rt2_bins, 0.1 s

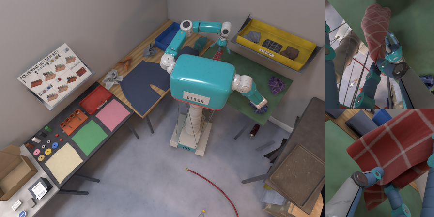R 369 -77 940, 40 91 -14, 91 -40 0, 0, tips 0 -2 124, 84 0 118, 0 10 127, -82 0 119. L 392 -62 1195, 1 1 -100, 98 -18 1, 0, tips 0 3 124, 83 0 119, 0 -5 127, -83 0 119. Base. Camera -792 -85 2350, 40 22 -89, 35 -93 -8

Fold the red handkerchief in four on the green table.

0 128 128 128 128 128 128 255 128 128 128 126 128 129 128 128 128 128 128 128 128 128 128 128 128 128 255 128 128 128 128 128 128 128 128 128 128 128 128 128 128 128
